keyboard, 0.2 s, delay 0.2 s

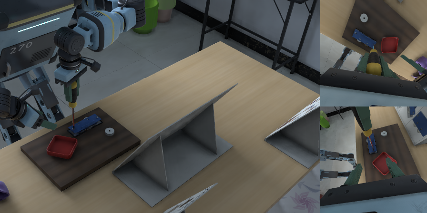R -295 969 1091, 49 71 50, 71 0 -70, 70. L -218 920 1168, 0 100 0, -44 0 -90, 29. Base. Camera 1895, 5 63 78, 100 -8 0

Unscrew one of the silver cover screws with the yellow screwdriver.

L> d6 r4 w5 e16 x29
